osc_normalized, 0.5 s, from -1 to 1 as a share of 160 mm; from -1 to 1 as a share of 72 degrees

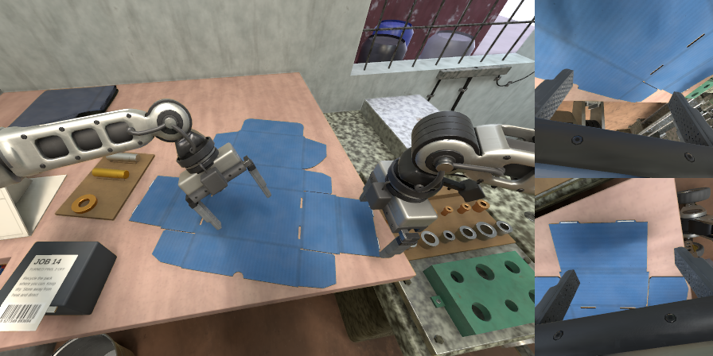R 340 -213 85, 5 0 -100, -100 -4 -5, 110. L 372 54 91, -21 -47 -85, 40 -84 37, 110. Base. Head 0 49. Camera 118 0 469, 66 0 -75, 0 -100 0

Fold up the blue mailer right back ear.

[0.000, 0.000, 0.000, 0.000, 0.000, 0.000, -1.00, 0.147, 0.018, -0.081, 0.268, -0.173, -0.196, -1.00, 0.000, 0.000, 0.000, 0.000, 0.000]
